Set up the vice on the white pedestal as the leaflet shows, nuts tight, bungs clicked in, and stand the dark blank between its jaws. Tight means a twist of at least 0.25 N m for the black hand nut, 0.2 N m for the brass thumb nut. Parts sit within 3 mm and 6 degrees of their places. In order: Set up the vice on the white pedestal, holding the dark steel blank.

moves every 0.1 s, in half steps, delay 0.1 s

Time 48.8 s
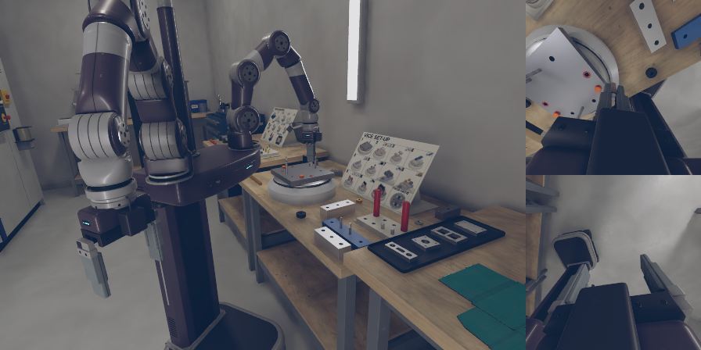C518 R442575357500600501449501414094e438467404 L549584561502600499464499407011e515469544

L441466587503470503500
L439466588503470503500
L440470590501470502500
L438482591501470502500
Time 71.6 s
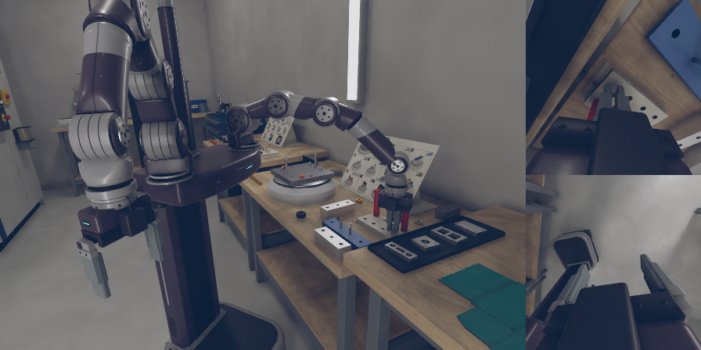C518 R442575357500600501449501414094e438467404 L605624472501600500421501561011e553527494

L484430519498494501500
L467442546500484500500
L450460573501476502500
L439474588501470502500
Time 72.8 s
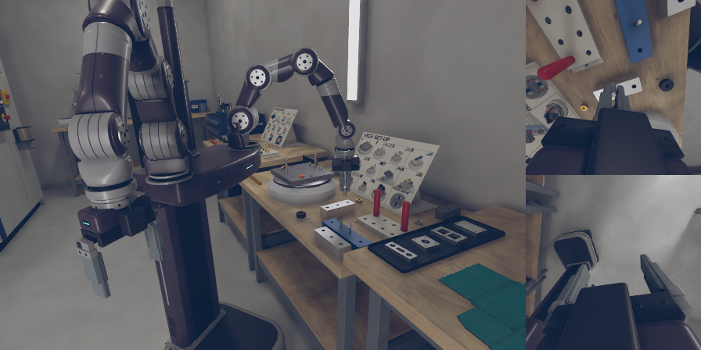C518 R442575357500600501449501414094e438467404 L574604516502600500401502512011e539487519

L437482589501470502500
L437482589501468502500
L436482591501468502500
L435482589501468502500
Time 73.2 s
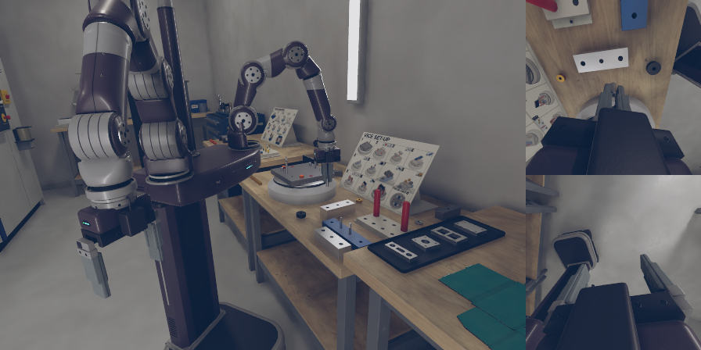C518 R442575357500600501449501414094e438467404 L561600535502600499401501489011e532481530

L435482589503468501500
L435482589503468503500
L437484589502468504500
L437490589501470502500
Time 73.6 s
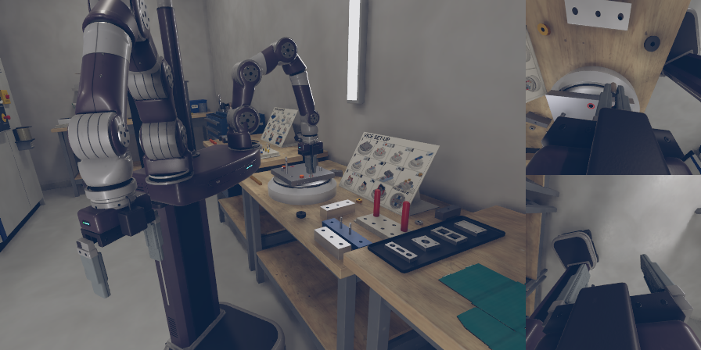C518 R442575357500600501449501414094e438467404 L547596554501600500406501466011e523476542

L436496591503468501500
L437506589503468503500
L443514582502470504500
L459524558501480502500
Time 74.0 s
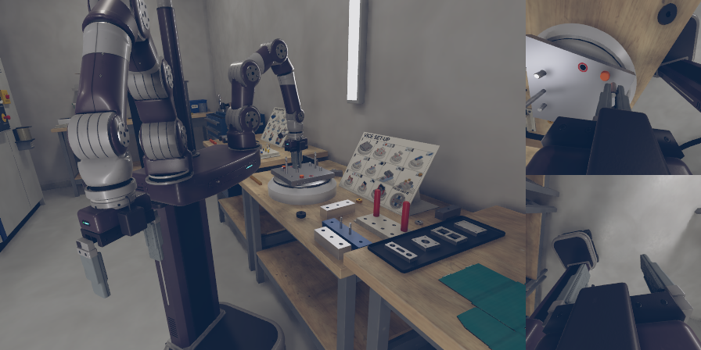C518 R442575357500600501449501414094e438467404 L534596573501600500416501445011e515475553

L477528533503490501500
L490518513
L497506503
hold
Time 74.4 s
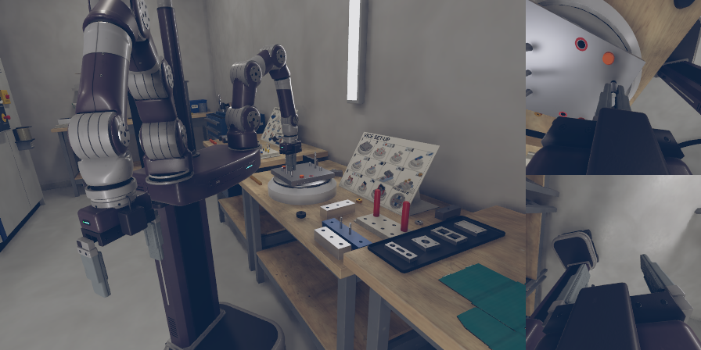C518 R442575357500600501449501414094e438467404 L530601579500600500420501440011e514479560

hold
hold
L500502500
L497506499
L497510499
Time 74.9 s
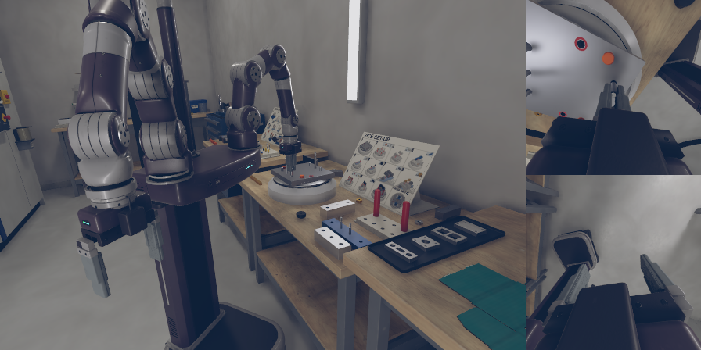C518 R442575357500600501449501414094e438467404 L530601579500600501420501440011e514479561

L498510501
L500508500
L500508500
L500510500
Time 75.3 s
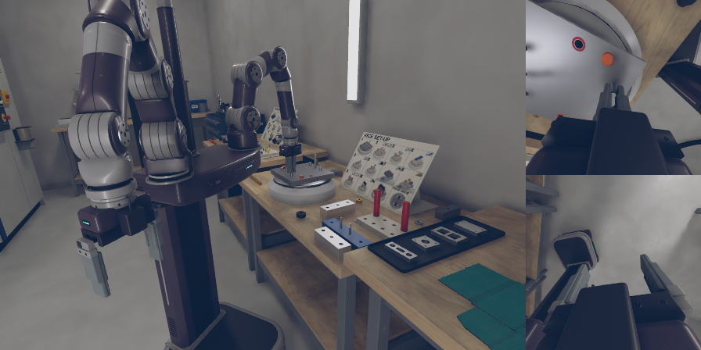C518 R442575357500600501449501414094e438467404 L530603579500600501420501440011e515480562

L500510500
L500508500
L500508500
L500508500
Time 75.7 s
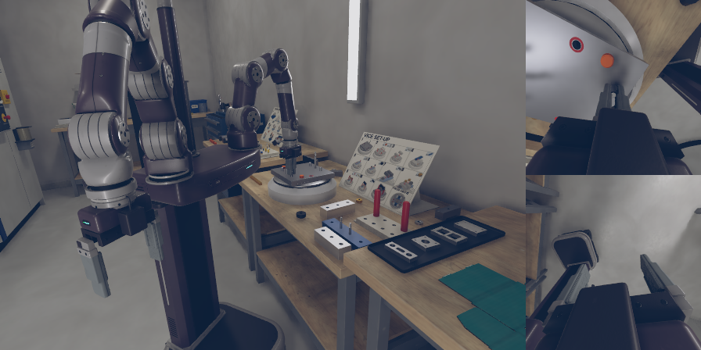C518 R442575357500600501449501414094e438467404 L530606579500600501420501440011e516482563

L500508500
hold
L500498500
hold
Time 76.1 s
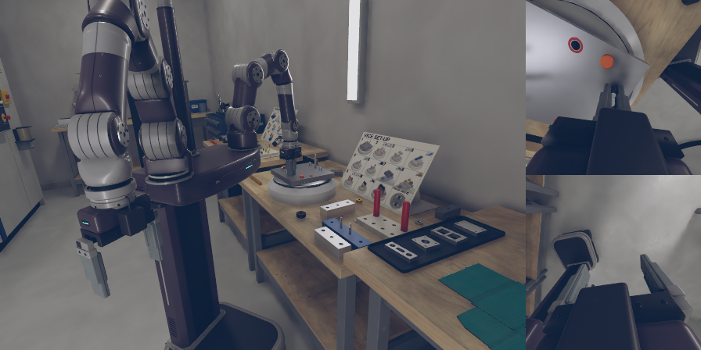C518 R442575357500600501449501414094e438467404 L530607579500600501420501440011e516483563

hold
hold
hold
hold
L497500499500500500511
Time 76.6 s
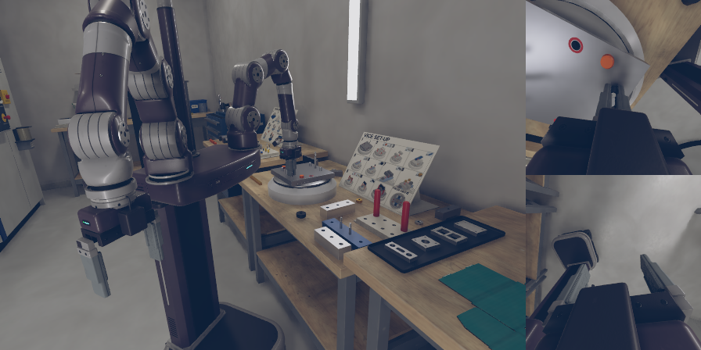C518 R442575357500600501449501414094e438467404 L530607579500600501420501440011e516483563

hold
hold
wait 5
L502500499
hold
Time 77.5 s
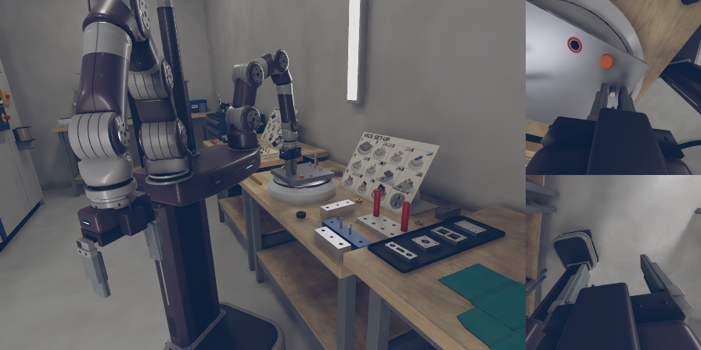C518 R442575357500600501449501414094e438467404 L530607579500600501420501440022e516483563

hold
hold
L497474499
L500448494
L511442469
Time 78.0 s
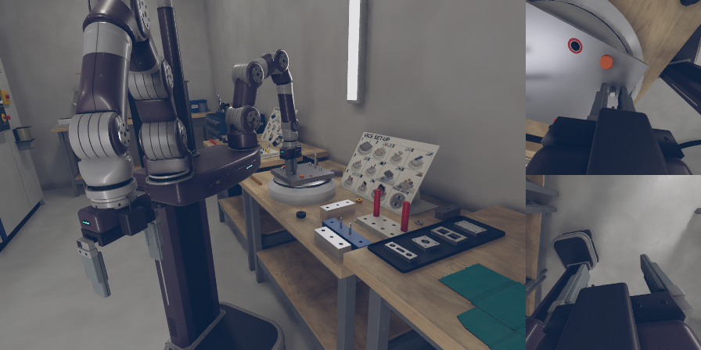C518 R442575357500600501449501414094e438467404 L530605579500600501420501440022e515482562

L523452441500504500540
L531468418501506502540
L536480403500508500531
L536488394498508501500
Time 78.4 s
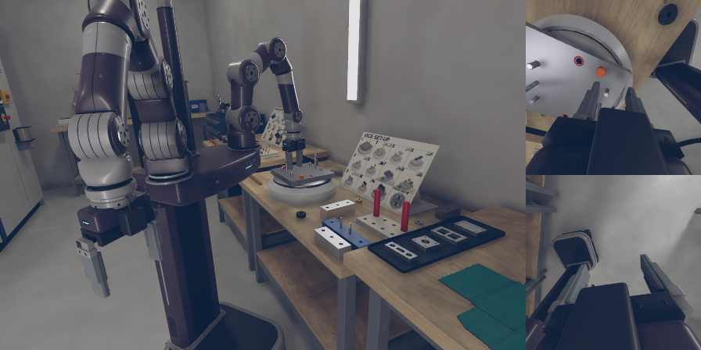C518 R442575357500600501449501414094e438467404 L534595567500600502419501441062e514473550

L534492393497508499500
L531496392497508499500
L529500391497508499500
L529506391497506499500
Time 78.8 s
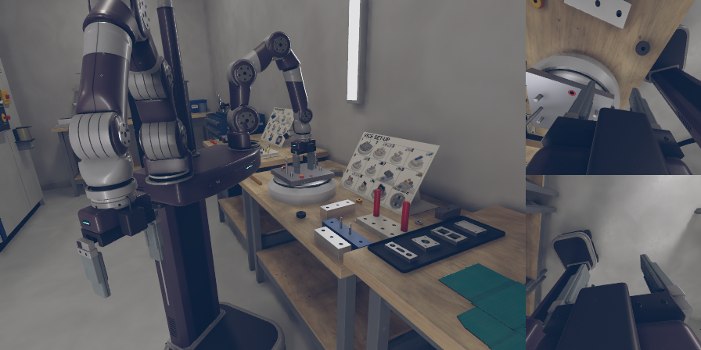C518 R442575357500600501449501414094e438467404 L542593545500600503416502446064e517471536

L526514390496506500500
L522522389496508500500
L519528393496508500500
L516534396496508500500
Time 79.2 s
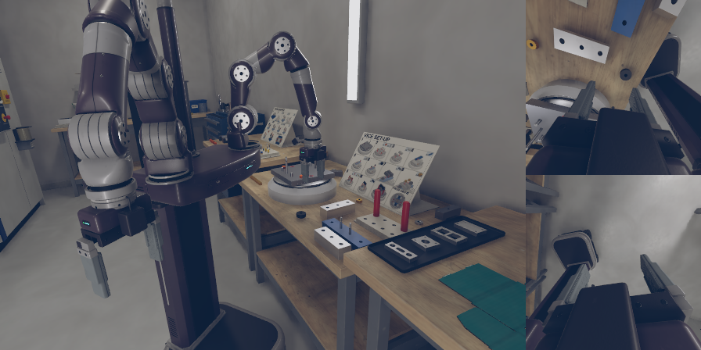C518 R442575357500600501449501414094e438467404 L547596521500600503413502451064e522474522

L514540397497508499500
L511544396497506499500
L509546397496506500500
L508548397496508500500
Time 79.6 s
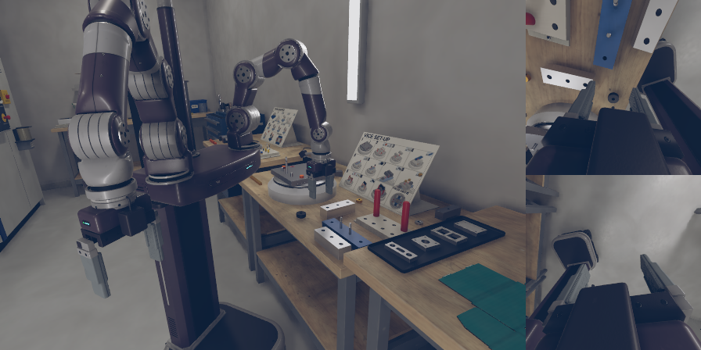C518 R442575357500600501449501414094e438467404 L551604499500600503411502455064e527482507

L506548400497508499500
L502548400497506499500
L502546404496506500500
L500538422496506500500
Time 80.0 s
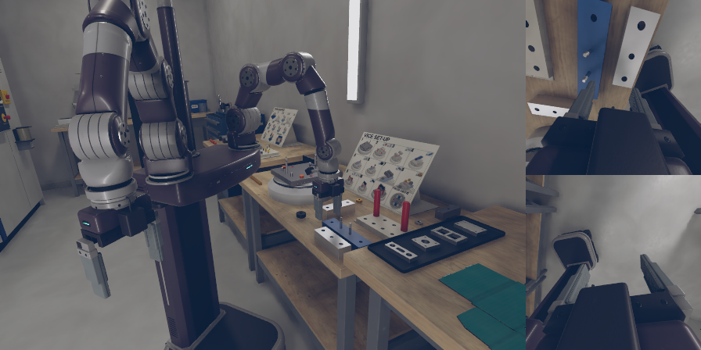C518 R442575357500600501449501414094e438467404 L552615477501600502408501460064e530494491

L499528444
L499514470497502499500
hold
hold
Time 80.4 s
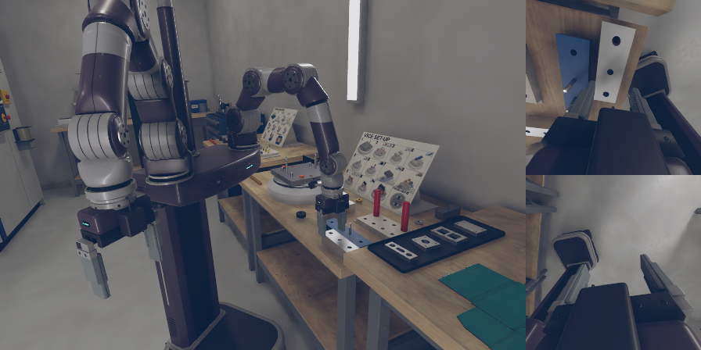C518 R442575357500600501449501414094e438467404 L552621464501600501407501462064e530501483

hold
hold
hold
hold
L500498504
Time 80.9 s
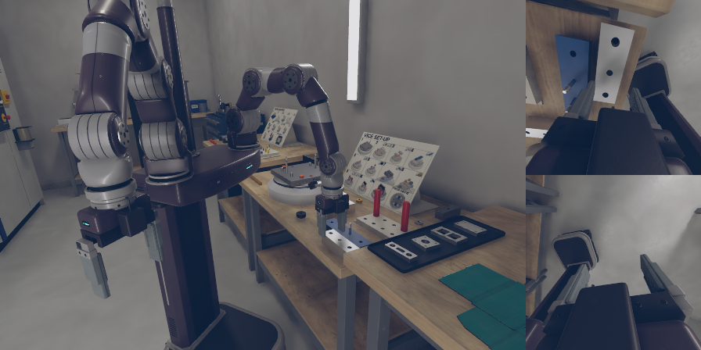C518 R442575357500600501449501414094e438467404 L552621464501600501407501463064e530501483

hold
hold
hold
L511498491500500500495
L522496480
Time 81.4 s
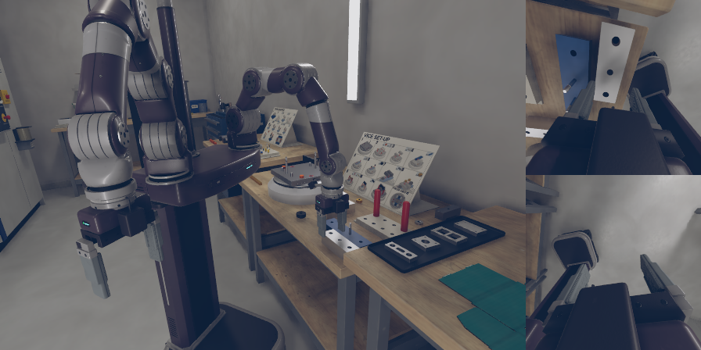C518 R442575357500600501449501414094e438467404 L552621464501600501407501463064e530501483

L523494477498502501500
L520492481
L511496491
hold
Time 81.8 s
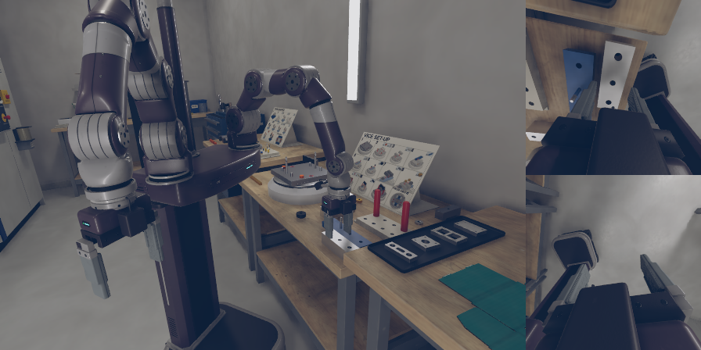C518 R442575357500600501449501414094e438467404 L557620460500600500407500463059e531502482

L501498502
hold
L501502502
L498516501497500499500
L498530501
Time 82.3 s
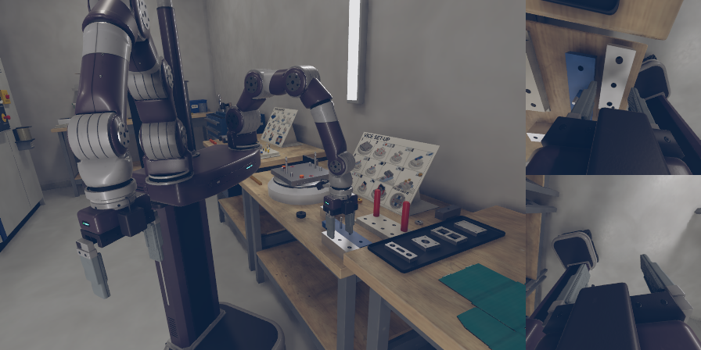C518 R442575357500600501449501414094e438467404 L557620459500600500407500463059e531503482

L498536501
L500534500
L501524502
L501512502
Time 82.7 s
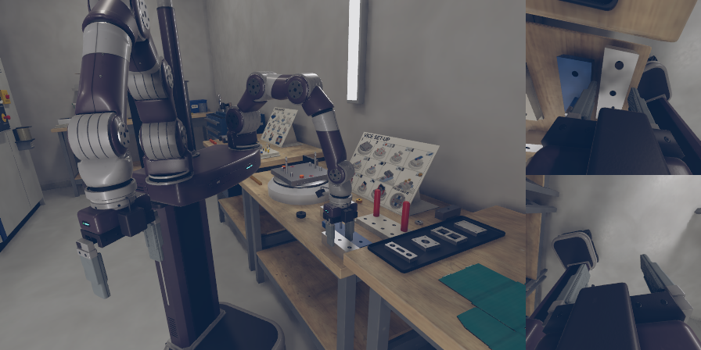C518 R442575357500600501449501414094e438467404 L557628459501600499407500463059e533509481

L499504503
hold
hold
L499498503500500500460
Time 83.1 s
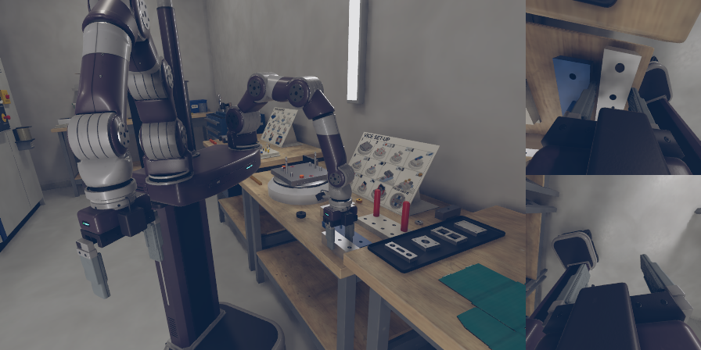C518 R442575357500600501449501414094e438467404 L557630459501600499407500463059e533510480

L499498503500500500460
L499498503500500500460
L501498502500500500490
L501498502500500500490
L501498502499500498490
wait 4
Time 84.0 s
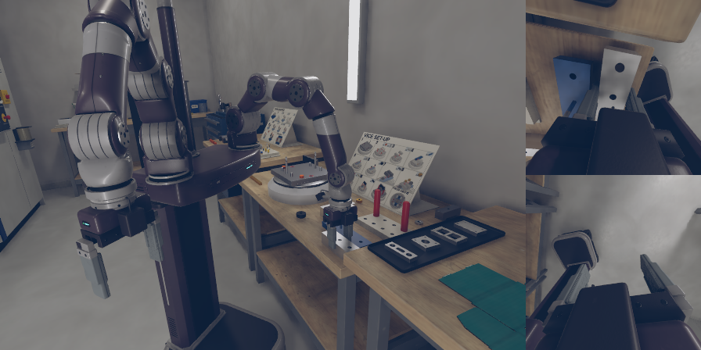C518 R442575357500600501449501414094e438467404 L557630459501600499407501463048e533510480

L498474505
L498450512
L498430531500500500500
L494420554
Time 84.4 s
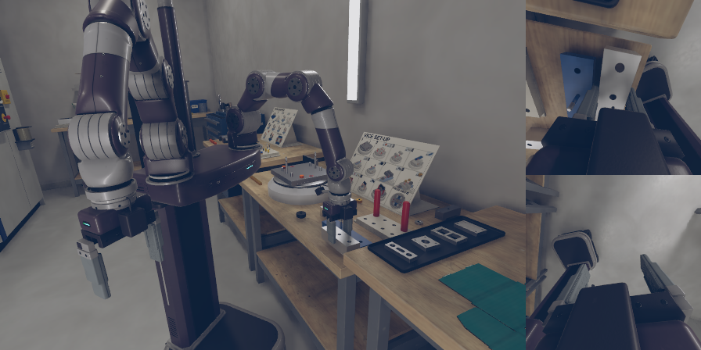C518 R442575357500600501449501414094e438467404 L557623461502600499407501463048e532506482

L492426575
L492436590
L489448600
L488454602
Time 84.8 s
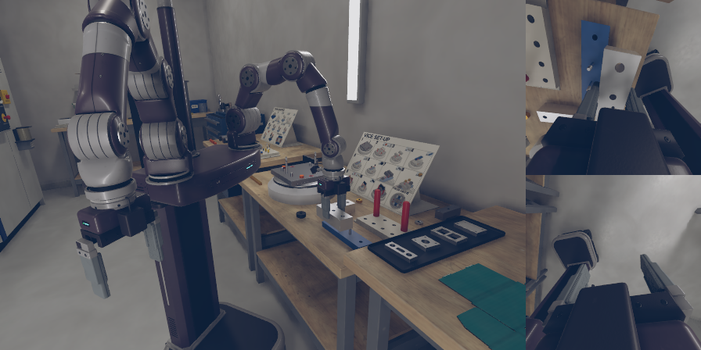C518 R442575357500600501449501414094e438467404 L556609477502600499407501463048e530491493

L484458604
L482458605
L482458605
L480460603
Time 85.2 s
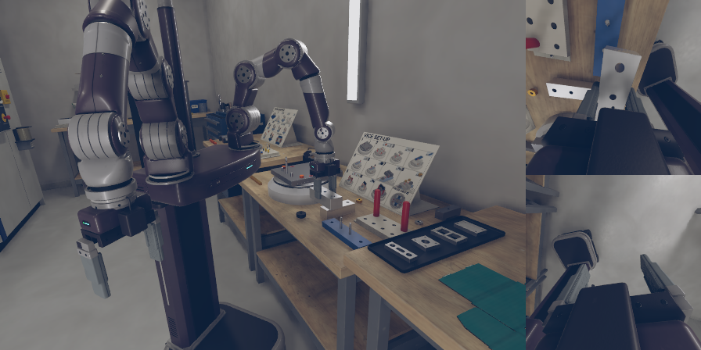C518 R442575357500600501449501414094e438467404 L553601499501600499407501464048e527481508

L477462602501498502500
L475462603
L475460603
L475460601
